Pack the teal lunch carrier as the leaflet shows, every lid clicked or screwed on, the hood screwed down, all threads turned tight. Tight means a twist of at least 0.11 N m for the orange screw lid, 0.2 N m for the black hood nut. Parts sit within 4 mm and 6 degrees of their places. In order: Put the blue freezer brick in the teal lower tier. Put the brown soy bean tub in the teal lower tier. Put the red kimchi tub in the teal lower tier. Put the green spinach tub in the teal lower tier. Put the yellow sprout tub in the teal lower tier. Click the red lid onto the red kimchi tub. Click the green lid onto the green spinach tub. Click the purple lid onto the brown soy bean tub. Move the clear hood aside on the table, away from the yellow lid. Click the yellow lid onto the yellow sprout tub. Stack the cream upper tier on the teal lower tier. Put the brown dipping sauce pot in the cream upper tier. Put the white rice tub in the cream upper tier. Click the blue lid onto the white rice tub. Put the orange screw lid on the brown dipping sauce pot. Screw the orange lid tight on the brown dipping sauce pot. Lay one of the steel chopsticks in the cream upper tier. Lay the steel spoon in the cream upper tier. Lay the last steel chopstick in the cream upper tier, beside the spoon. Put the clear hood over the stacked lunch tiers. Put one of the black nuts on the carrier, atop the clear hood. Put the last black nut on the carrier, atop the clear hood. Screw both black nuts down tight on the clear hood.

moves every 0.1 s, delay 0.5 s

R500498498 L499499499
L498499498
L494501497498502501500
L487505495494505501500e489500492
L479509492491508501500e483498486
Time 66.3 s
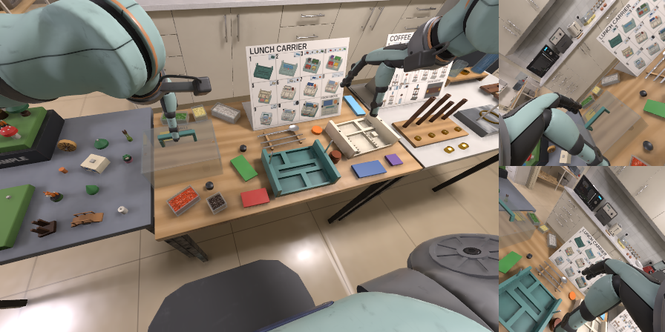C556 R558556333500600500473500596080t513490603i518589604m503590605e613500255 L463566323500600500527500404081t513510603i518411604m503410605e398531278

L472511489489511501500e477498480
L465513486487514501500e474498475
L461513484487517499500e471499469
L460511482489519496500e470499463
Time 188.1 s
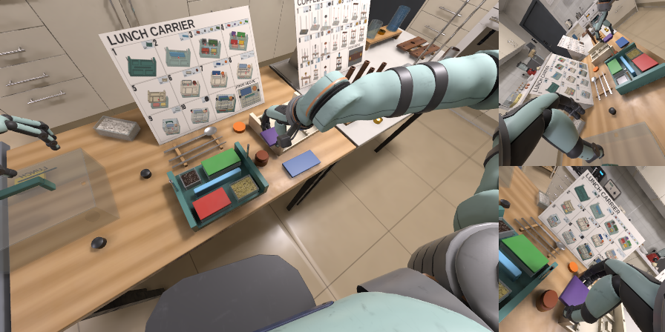C559 R516592327501600500451500587042t513511604i517566605m503567605e600530303 L408573296500600500446500416057t513496605i518426605m504426605e369523208

R451496482
R454507483e446502502
R461521485e450513499
R475533491e468526500
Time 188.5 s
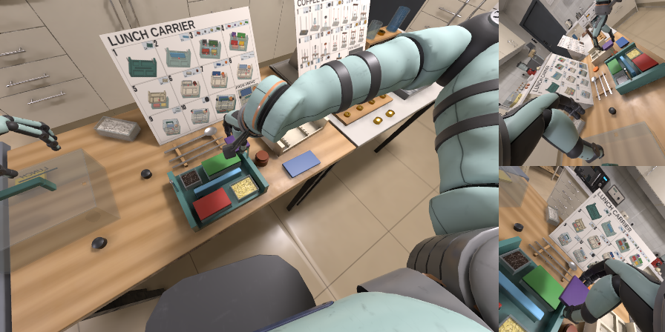C559 R493590319501600500450500587042t513511604i517566605m503567605e576530316 L408574296500600500446500416057t513496605i518426605m504426605e369523208

R490539496
R499534498
R502524499
R502512500
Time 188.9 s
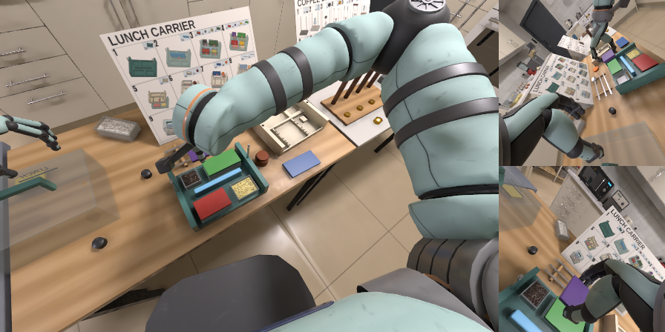C559 R471590312501600500450500587042t513511604i517566605m503567605e551528319 L408573295500600500446500416057t513496605i518426605m504426605e369523208

R502503500
hold
hold
hold
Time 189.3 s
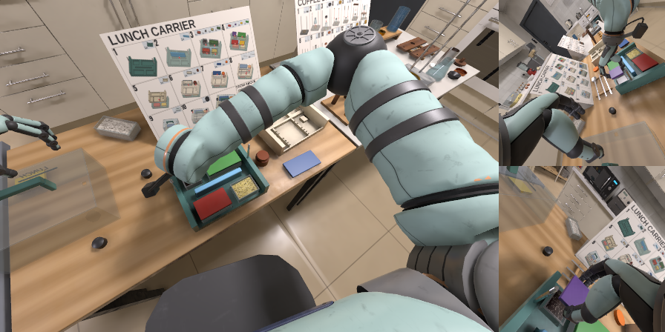C559 R464606310501600500450500587042t513511604i517566605m503567605e541539319 L408573295500600500446500416057t513496605i518426605m504426605e369523208

Rt500520497i500486498
hold
R502498500
hold
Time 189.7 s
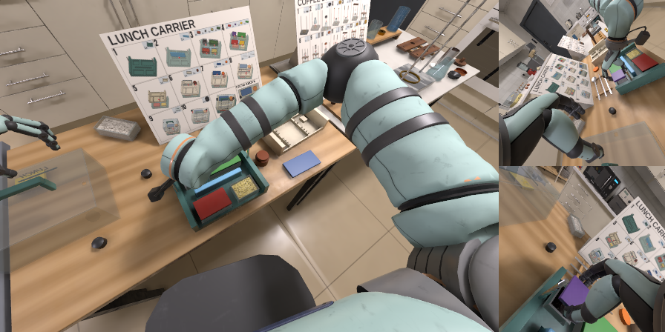C559 R464609310500600500450500587042t513511604i517566605m503567605e541542319 L408573295500600500446500416057t513496605i518426605m504426605e369523208

hold
hold
R502500499
R502502499
R502504499499500501500
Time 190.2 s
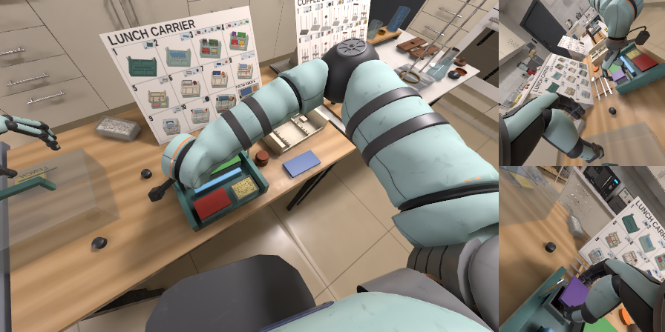C559 R464609310500600500450500587043t512511605i517566605m503566605e541542319 L408573295500600500446500416057t513496605i518426605m504426605e369523208

R502504499
R502504499499500501500
R501504499t502521496i500487498m501493499
R501504500500500501500
R502504499
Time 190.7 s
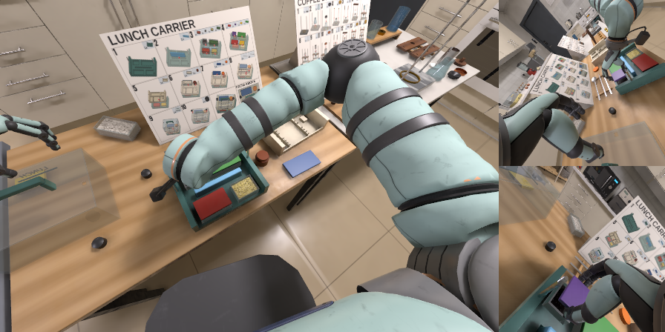C559 R465610310500600500450500587043t511511605i517565605m503566605e541543319 L408573295500600500446500416057t513496605i518426605m504426605e369523208

R502504499
R501504499
R501503499
R501499500t503520497
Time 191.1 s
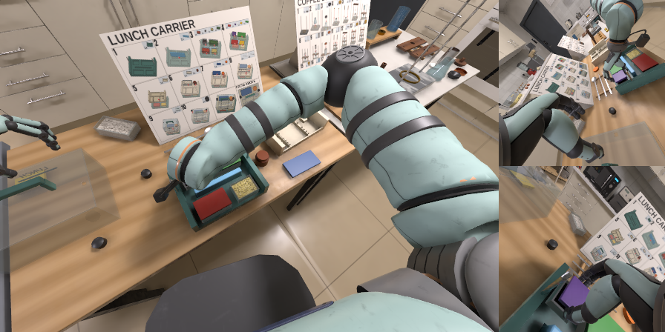C559 R465612310499600499450501587043t511511605i518565605m503566605e542545319 L408573295500600500446500416057t513496605i518426605m504426605e369523208

hold
hold
R501499499
hold
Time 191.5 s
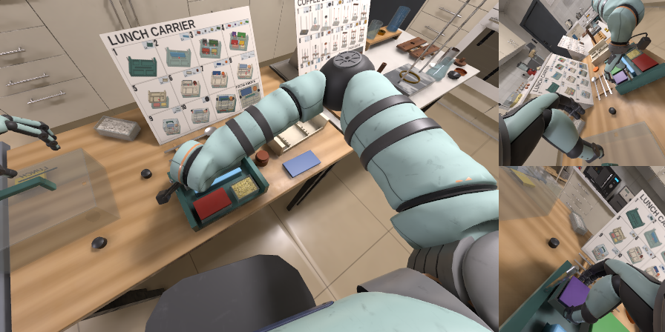C559 R465614310498600499450500587043t512511604i518566605m504566605e542547319 L408573295500600500446500416057t513496605i518426605m504426605e369523208

hold
hold
R501503499499500501500t503525495i499485497m500492499
R501507499t503526494i499484496
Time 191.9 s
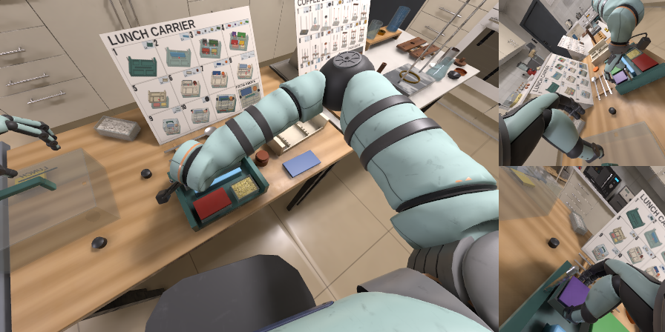C559 R465614310498600499450500587043t512510605i518565605m504566605e542547319 L408573295500600500446500416057t513496605i518426605m504426605e369523208

R501508499499500501500
R501509499
R501509500t502525495m500491498
R501509500
R502507499
R502506499
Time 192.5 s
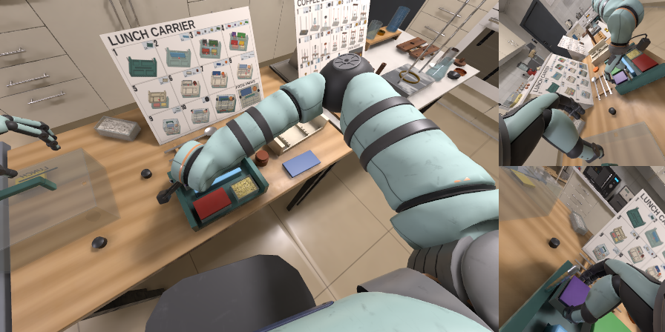C559 R464615310497600498450500586042t512511604i518565605m504566605e543548320 L408573296500600500446500416057t513496605i518426605m504426605e369523209

R502501499
R502496499
R501496499
R501498499
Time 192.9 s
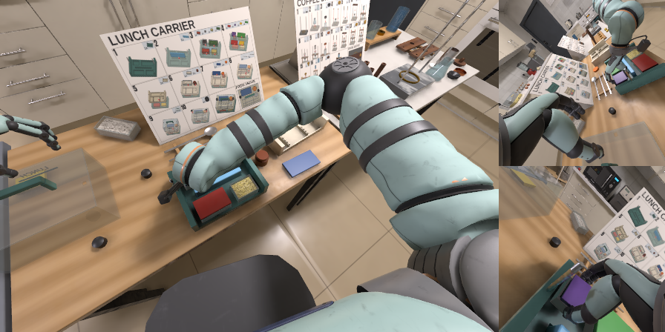C559 R464616310497600498450500586042t512511604i517565604m504565605e543549320 L408574296500600500446500416057t513496605i518426605m504426605e369523209

Rt502524494i500483497m500489497
hold
R501498499
hold
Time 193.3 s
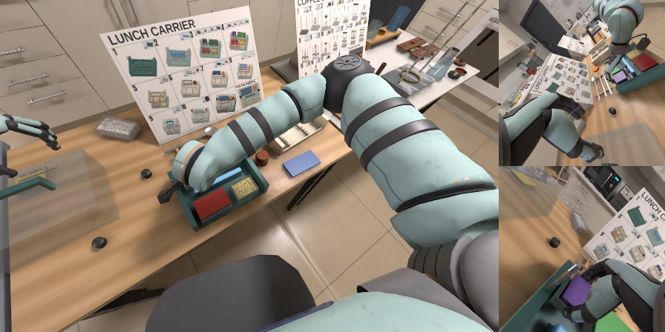C559 R465615310497600497450501587039t512513604i518564605m504565605e543548319 L408573296500600500446500416057t513496605i518426605m504426605e369523208

hold
hold
R501498499
Rt503526493i499484496m500489497
